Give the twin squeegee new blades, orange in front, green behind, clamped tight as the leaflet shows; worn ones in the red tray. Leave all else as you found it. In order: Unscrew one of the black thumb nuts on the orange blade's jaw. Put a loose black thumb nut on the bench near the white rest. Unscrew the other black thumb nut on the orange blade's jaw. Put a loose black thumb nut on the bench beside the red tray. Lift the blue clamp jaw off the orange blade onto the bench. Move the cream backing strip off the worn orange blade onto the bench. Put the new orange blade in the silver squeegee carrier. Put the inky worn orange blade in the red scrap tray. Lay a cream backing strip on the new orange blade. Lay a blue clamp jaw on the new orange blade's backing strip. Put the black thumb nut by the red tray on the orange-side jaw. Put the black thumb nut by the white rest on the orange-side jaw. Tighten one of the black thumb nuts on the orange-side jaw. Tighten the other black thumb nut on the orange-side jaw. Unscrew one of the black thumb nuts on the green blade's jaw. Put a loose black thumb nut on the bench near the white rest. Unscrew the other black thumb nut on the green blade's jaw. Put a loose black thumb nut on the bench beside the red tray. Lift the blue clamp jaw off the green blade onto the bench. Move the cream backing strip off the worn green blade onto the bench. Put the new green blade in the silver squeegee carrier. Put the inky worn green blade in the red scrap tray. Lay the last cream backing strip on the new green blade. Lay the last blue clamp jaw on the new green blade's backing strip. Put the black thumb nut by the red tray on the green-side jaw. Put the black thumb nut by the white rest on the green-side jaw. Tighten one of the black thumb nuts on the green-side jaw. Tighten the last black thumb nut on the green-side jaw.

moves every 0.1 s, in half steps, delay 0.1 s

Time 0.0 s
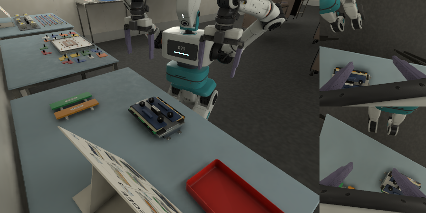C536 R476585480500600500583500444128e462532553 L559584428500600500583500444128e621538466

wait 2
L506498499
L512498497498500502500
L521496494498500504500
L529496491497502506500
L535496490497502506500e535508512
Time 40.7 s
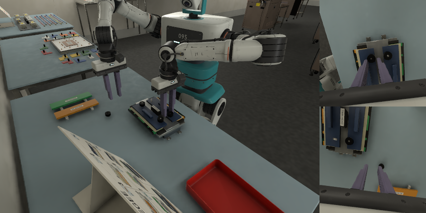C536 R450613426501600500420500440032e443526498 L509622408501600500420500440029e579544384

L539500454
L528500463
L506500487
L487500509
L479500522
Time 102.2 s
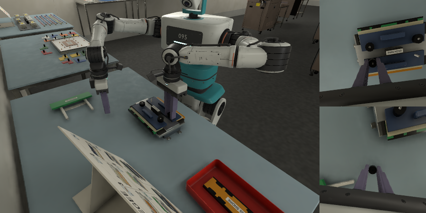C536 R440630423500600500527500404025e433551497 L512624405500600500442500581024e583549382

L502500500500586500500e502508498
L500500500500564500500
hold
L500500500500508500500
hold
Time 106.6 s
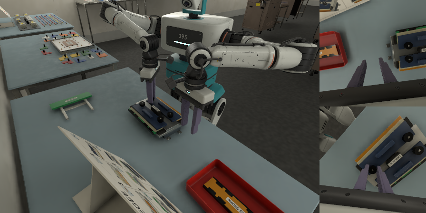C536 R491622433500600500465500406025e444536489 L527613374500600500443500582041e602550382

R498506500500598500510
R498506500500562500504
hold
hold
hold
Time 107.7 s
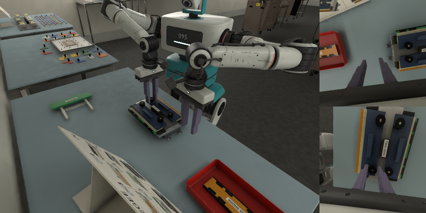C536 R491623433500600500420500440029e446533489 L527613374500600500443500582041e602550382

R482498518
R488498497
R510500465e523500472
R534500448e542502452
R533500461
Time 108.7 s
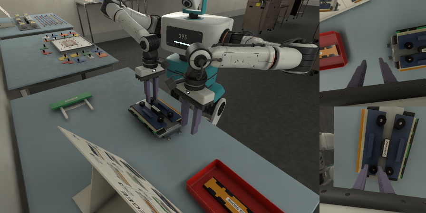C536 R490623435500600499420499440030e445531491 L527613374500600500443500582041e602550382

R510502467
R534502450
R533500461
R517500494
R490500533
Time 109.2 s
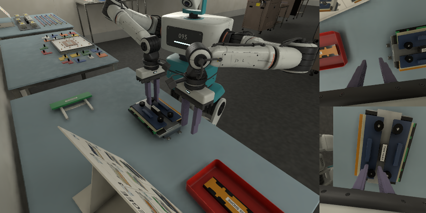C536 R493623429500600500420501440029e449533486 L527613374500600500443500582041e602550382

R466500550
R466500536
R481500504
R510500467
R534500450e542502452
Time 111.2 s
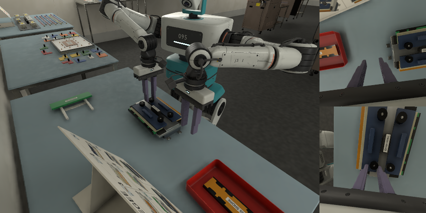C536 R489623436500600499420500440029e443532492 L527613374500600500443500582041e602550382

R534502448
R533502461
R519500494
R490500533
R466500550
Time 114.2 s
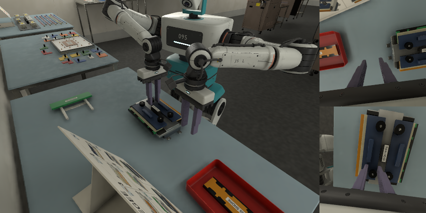C536 R493623431500600499420499440030e448532488 L527613374500600500443500582041e602550382

R484500514
R504500486
R517502474
R514502481
R505500494
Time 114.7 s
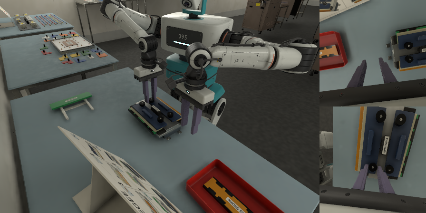C536 R490624434500600500420500440029e446532490 L527613374500600500443500582041e602550382

hold
hold
R500500500500500500471
hold
hold
hold
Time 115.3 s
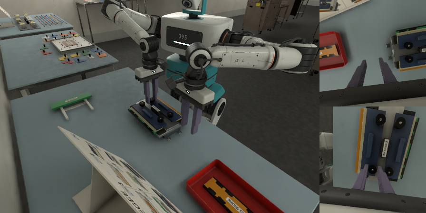C536 R491624433500600500420500440029e446532489 L527613374500600500443500582041e602550382

hold
hold
R500500500500508500500
R500500500500544500500
R500500500500586500500
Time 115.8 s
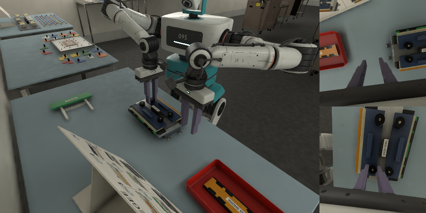C536 R491624433500600500416500445026e447532489 L527613374500600500443500582041e602550382

R500500500500604500500e520470500
R500500498500606500500
R500500500500606500500
R500500500500602500500
R500500500500566500500
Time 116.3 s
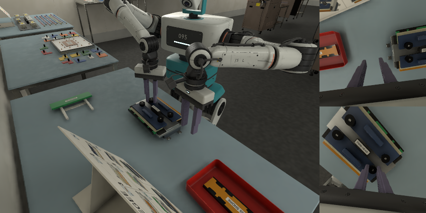C536 R491624433500600500406501535026e451526489 L527613374500600500443500582041e602550382

R500500500500526502500
hold
hold
R500500500500548500500
R500500500500584500500
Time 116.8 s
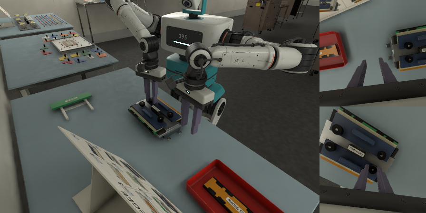C536 R491624433500600500417500556026e453523489 L527613374500600500443500582041e602550382

R500500500500562500500
Re512490499
hold
hold
R500500500500544500500
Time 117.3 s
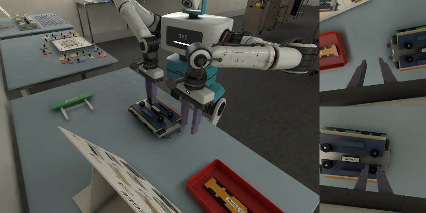C536 R491624433500600499443500582024e456520489 L527613374500600500443500582041e602550382

R500500500500582500500
R500498500502564500500
hold
R498500500500508500500
hold
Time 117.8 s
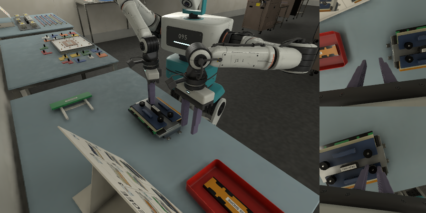C536 R491624433500600500478500598026e460517489 L527613374500600500443500582041e602550382

hold
R498500500500502500512
hold
hold
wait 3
R500494500
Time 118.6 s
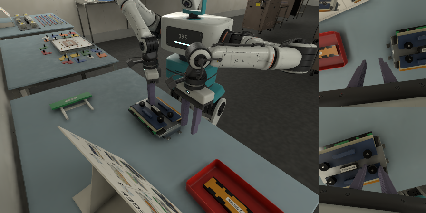C536 R491624433500600500479500598038e460517489 L527613374500600500443500582041e602550382

R500466500
R496442496500492500500
R470446477500466500503
R446470460500444500500
R450512464500448500500
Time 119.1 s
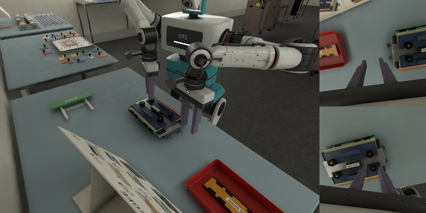C536 R488614431500600500469500595038e458516492 L527613374500600500443500582041e602550382

R470546477500464500500
R487552488500482500500
R496542498500496500460
R500524500
hold
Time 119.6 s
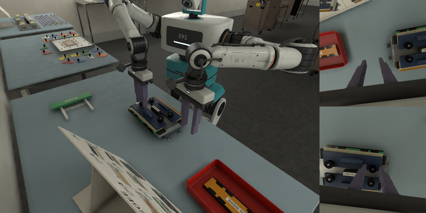C536 R480623425501600500443500582041e452525488 L527613374500600500443500582041e602550382

hold
hold
R500500500
R500500500500492500500
R500500500500454500500
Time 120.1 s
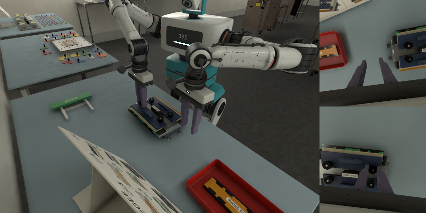C536 R481624425500600500443500582026e452525488 L527613374500600500443500582041e602550382

R500500500500416500500e486516500
R500500500500398500500
R500500500500394500500
R500500500500396500500
R500500500498396500500
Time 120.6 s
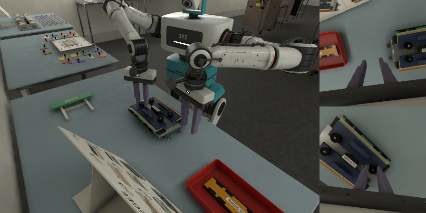C536 R481624425500600500403500523026e448530488 L527613374500600500443500582041e602550382

R500500500500394500500e486520502
R500500500500402500510
R500500500500440500503
hold
R500500500500498500500
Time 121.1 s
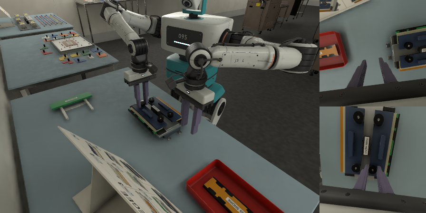C536 R481623425500600500419500441026e445536488 L527613374500600500443500582041e602550382

hold
R500502500
hold
hold
hold
R515500490
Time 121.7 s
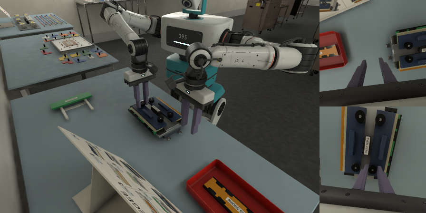C536 R481624425500600500420500440029e445536488 L527613374500600500443500582041e602550382

R525500479
R512500479
R491498491
R469498521
R461500546
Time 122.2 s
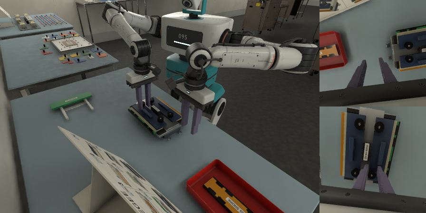C536 R483624421500600500420500440029e447537485 L527613374500600500443500582041e602550382

R473500541
R500500520
R528500481e523494476
R540500452
R527500459
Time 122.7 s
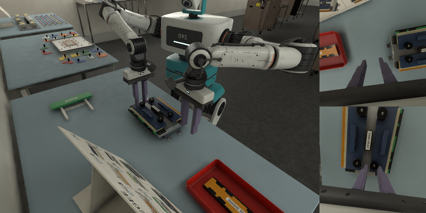C536 R480624427500600500420499441030e444535489 L527613374500600500443500582041e602550382

R498500482
R470498519
R461500546
R473500543
R498500520
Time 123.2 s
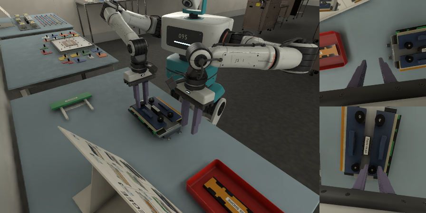C536 R479623426500600500420500440030e444536490 L527613374500600500443500582041e602550382

R528500481
R540498452
R529498459
R500500482
R472500519
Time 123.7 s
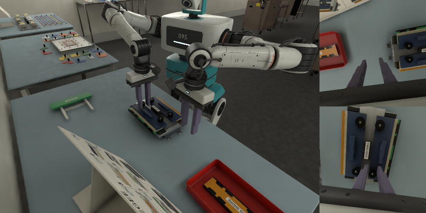C536 R483623422499600500420500440029e447536485 L527613374500600500443500582041e602550382

R461500546e465488546
R471500541e476486537
R498500518
R528500481
R541498454
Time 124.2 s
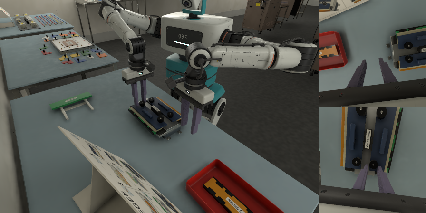C536 R478623429500600500420500441029e443535491 L527613374500600500443500582041e602550382

R527500459
R500500482
R470500519
R459500546
R471500541
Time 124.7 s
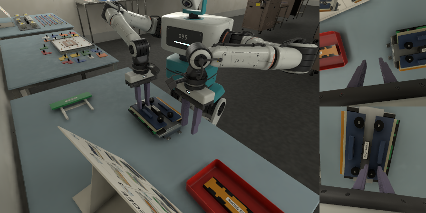C536 R482623423500600500420501440030e446536487 L527613374500600500443500582041e602550382

R498500520
R528500481
R542498452
R527500459
R498500482
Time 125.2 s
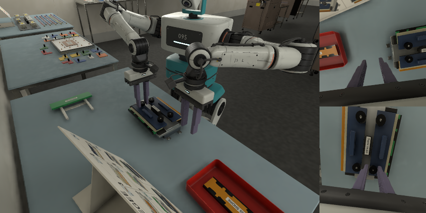C536 R482623424500600500420500441029e446536487 L527613374500600500443500582041e602550382

R470498519e481492524
R461500546e464486548
R473500543e473488539
R498500520
R528500481
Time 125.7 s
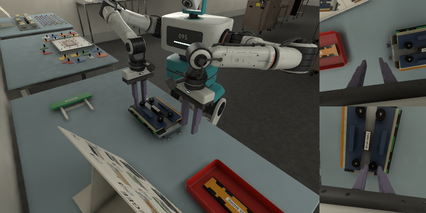C536 R478623428500600500420500440029e443535492 L527613374500600500443500582041e602550382

R542500452
R529500459
R500500482
R470500519
R459500546
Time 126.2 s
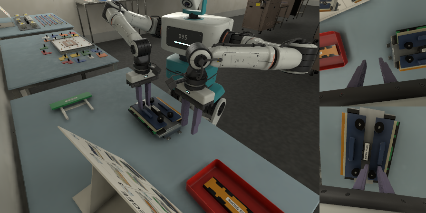C536 R483623421500600500420500440029e448536485 L527613374500600500443500582041e602550382

R473500543
R500500520
R528500481
R540500452
R527500459
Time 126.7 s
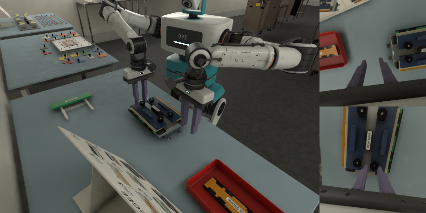C536 R480623427499600500419499441030e444535490 L527613374500600500443500582041e602550382

R500500482
R472500519e481492524
R461500546
R471498541
R498500518
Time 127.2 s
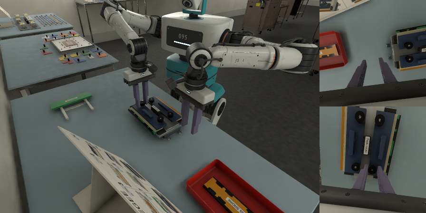C536 R479623426500600500420500440029e444535490 L527613374500600500443500582041e602550382

R528500481
R541500454
R527500457
R498500484
R469500521
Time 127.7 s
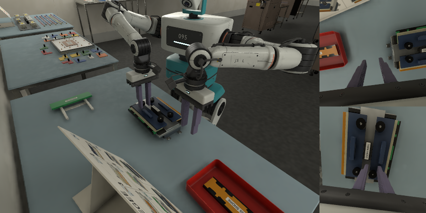C536 R483623422500600500420500440029e448536485 L527613374500600500443500582041e602550382

R461500546
R475500539
R500500516
R528500481
R541500454
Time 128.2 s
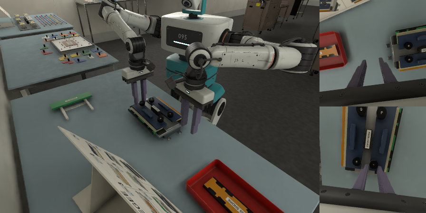C536 R478623429500600500420500440029e442535492 L527613374500600500443500582041e602550382

R528500463
R506500487
R485500510e490494513
R479500524e483488524
R486498517
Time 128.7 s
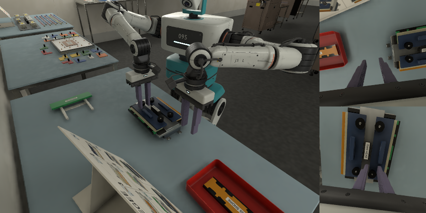C536 R482623423500600500420500440029e447536486 L527613374500600500443500582041e602550382

R495500506
hold
hold
R500500500500500500487
hold
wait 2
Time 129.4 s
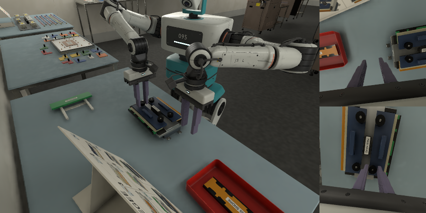C536 R481623425500600500420500440029e445535488 L527613374500600500443500582041e602550382

hold
hold
R500500500500492500500
R500498500500456500500
R500496500500416500500
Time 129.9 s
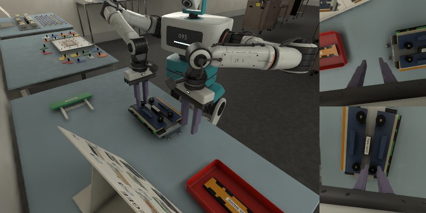C536 R481623425500600500421500438026e445535488 L527613374500600500443500582041e602550382

R500496500500398500500
R498496500500396500500
R500498500500396500500e494514499
R500498500500402500500
R500498500500440500500
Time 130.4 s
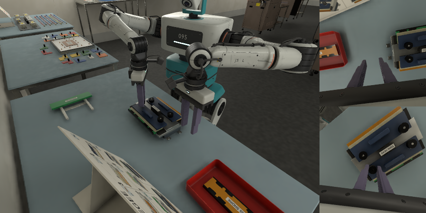C536 R481622425500600500500500400026e442540489 L527613374500600500443500582041e602550382

R500498500500480500500
hold
hold
R494474499 L478498520e480488500
R480452500 L453496543
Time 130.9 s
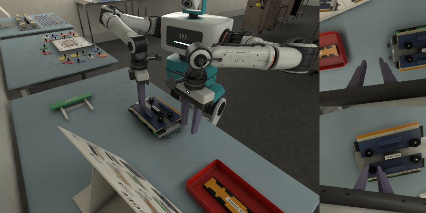C536 R481621425500600500527500404026e442541489 L527613374500600500443500582041e602550382

R438470495500500500500 L431494561
R404506495 L419496571
R388530493 L419502571e419488505
R388540493 L430510565e426488510
R398544494 L451528545
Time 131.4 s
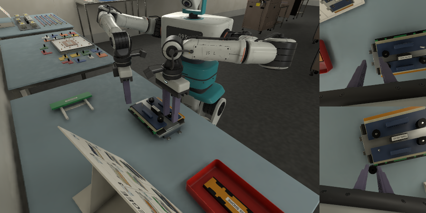C536 R462618424501600500527500404026e437543495 L509613390500600500443501582041e584546383

R410544496 L473546525
R432548494 L489548509
R456550497 L498540504502500502460
R478546498e498516498 L500522500
R494538499500500502514 L500506498500500500500
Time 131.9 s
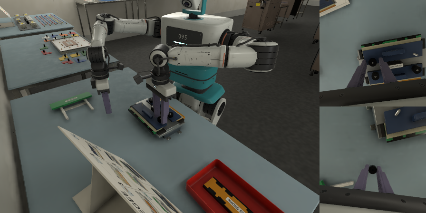C536 R440631423501600500527500404026e433552497 L502623397500600500443500582041e575550383

R500522500 L500500500
hold
hold
hold
hold
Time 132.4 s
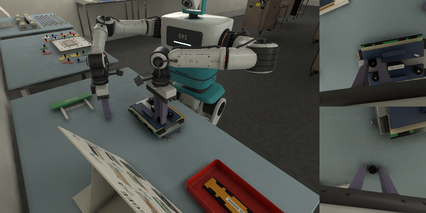C536 R439637423500600500527500404040e433554496 L502624397500600500443500582026e575550383

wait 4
L500500500500494500500
L500500500500456500500
L500500500500414500500e500490502
L500500500500398500500
L500500500500396500500e498486504
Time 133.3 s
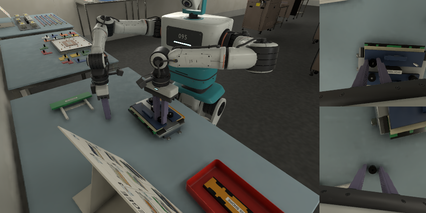C536 R439636423500600500527500404040e433554496 L502623397500600500419500559026e575549383

L500500500500396500500
L500502500500394500500
L500502500500394500500e498486504
L500502500500402500510
R500502500 L500502500500440500503
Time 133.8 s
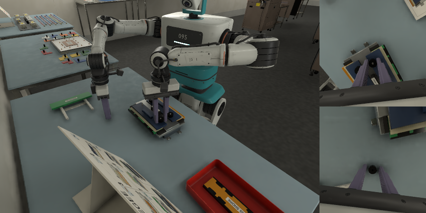C536 R439636423500600500527500404040e433554496 L502623397500600500407500464026e575546384

L500502500500480500500
hold
hold
hold
hold
hold
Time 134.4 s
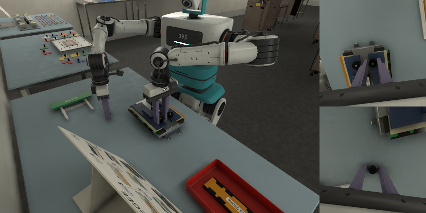C536 R439637423500600500527500404040e433554496 L502624397500600500420500440029e575545384

R500472500500504500492 L515498488
R502446502500512500500 L527500479
R505440509498540500500 L514500480
R506448519500570500500 L493500489
R507456527500584498500 L467498520
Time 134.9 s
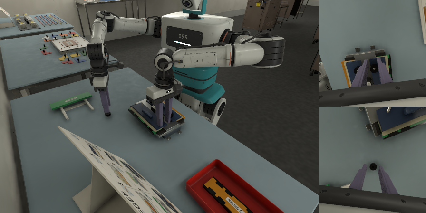C536 R440626424499600499505499400032e433549498 L504624394500600500420500440029e579546383

R511462529500588498500 L460500548e452490513
R511466531500588500500e497466528 L473500541
R511468531500584500500e499464528 L500500518
R511470527500570498500e499470526 L530500481
R509474523502552498500 L539498454
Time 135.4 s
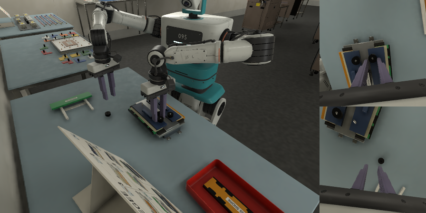C536 R443616433500600499432499427032e432540506 L500624400499600500419499441030e572545385

R504484515502528500500 L527500459
L500502482
L472500517
L461500546
L473500543
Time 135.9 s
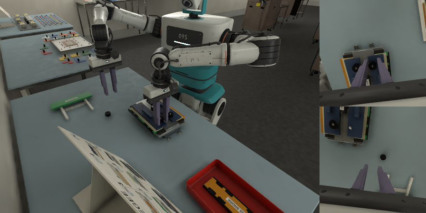C536 R444613435500600500420500440032e432537509 L502624397501600500420501441030e576546384

L500500520
L528500481e535494494
L540498452
L529498457
L500500482
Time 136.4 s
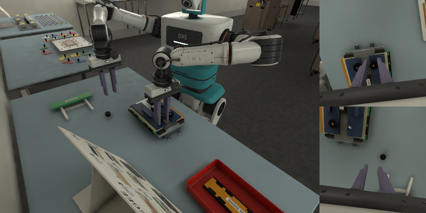C536 R444613435500600500420500440032e432537509 L504623395499600500420499441029e577545384

L472500519
L461500546
L473500541
L500500518
L528500481e533496494
